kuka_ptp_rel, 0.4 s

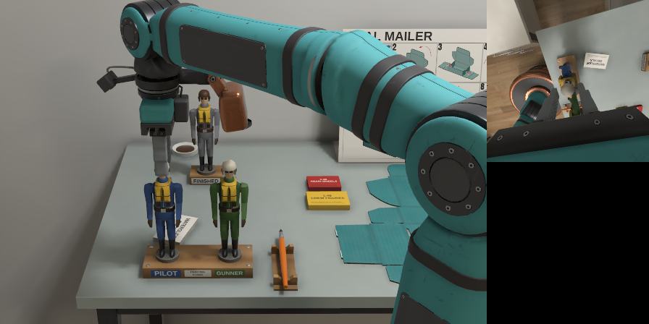R joints 0 -11 106 0 86 131, 540 1 210, 0 0 -100, 76 -65 0, 37. Base. Camera -282 534 718, 67 -58 -46, -65 -76 0

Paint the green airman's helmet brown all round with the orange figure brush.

PTP_REL {A1 1.87, A2 -4.39, A3 0.02, A4 -1.03, A5 3.02, A6 -11.70}
GRIP(24.7)
